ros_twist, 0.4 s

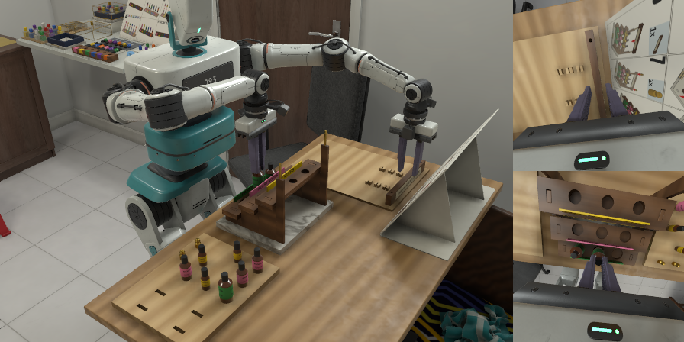R 340 -17 152, 0 0 -100, 8 -100 0, 15. L 620 367 72, 0 0 -100, 100 7 0, 36. Base. Camera 1242 -1005 922, -58 64 -51, 75 66 -3

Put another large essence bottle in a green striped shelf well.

right_twist: {linear: {x: 0.001, y: -0.001, z: -0.008}, angular: {x: 0.00, y: 0.00, z: 0.00}}
right_gripper: {position: 0.000}
left_twist: {linear: {x: 0.000, y: 0.000, z: 0.000}, angular: {x: 0.00, y: 0.00, z: 0.00}}
left_gripper: {position: 0.036}
cmd_vel: {linear: {x: 0.000, y: 0.000}, angular: {z: 0.000}}
